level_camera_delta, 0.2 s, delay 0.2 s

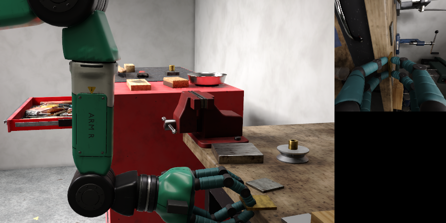R 128 276 612, 99 14 8, 14 -99 1, 6, tips 18 -12 145, 18 9 144, -18 9 144, -18 -10 145. Camera 281, 0 19 98, 100 0 0

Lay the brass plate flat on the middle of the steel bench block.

R500496500500500500494t500519491i500474485m500474485r500528485
